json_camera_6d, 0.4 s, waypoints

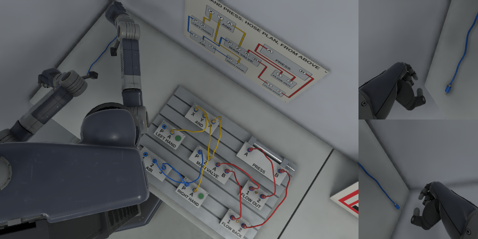R -230 -412 1243, 21 -31 93, -83 -56 0, 13, tips 17 27 106, 18 67 108, 6 43 74, -10 40 66, -21 39 60. L -490 -121 1194, -44 46 77, 56 81 -16, 13, tips 17 -27 106, 17 -67 108, 6 -43 74, -10 -40 66, -21 -39 59. Base. Camera 1237, 0 -20 -98
{"right": {"position": [-0.230, -0.412, 1.243], "rotation": [-0.519, 0.768, 0.376, -0.828, -0.561, 0.003], "gripper": 0.013, "thumb": [0.017, 0.027, 0.106], "index": [0.018, 0.067, 0.108], "middle": [0.006, 0.043, 0.074], "ring": [-0.010, 0.040, 0.066], "little": [-0.021, 0.039, 0.060]}, "left": {"position": [-0.490, -0.121, 1.194], "rotation": [0.702, -0.360, 0.615, 0.558, 0.814, -0.162], "gripper": 0.013, "thumb": [0.017, -0.027, 0.106], "index": [0.017, -0.067, 0.108], "middle": [0.006, -0.043, 0.074], "ring": [-0.010, -0.040, 0.066], "little": [-0.021, -0.039, 0.059]}, "base": [0.000, 0.000, 0.000]}

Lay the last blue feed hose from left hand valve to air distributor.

{"right": {"position": [-0.218, -0.436, 1.323], "rotation": [-0.454, 0.709, 0.539, -0.789, -0.601, 0.125], "gripper": 0.013, "thumb": [0.018, 0.027, 0.106], "index": [0.018, 0.067, 0.108], "middle": [0.006, 0.043, 0.074], "ring": [-0.010, 0.040, 0.066], "little": [-0.021, 0.039, 0.059]}, "left": {"position": [-0.480, -0.089, 1.252], "rotation": [0.702, -0.355, 0.617, 0.557, 0.814, -0.166], "gripper": 0.013, "thumb": [0.017, -0.027, 0.106], "index": [0.017, -0.067, 0.108], "middle": [0.006, -0.044, 0.073], "ring": [-0.010, -0.040, 0.065], "little": [-0.021, -0.039, 0.059]}, "base": [0.000, 0.000, 0.000]}
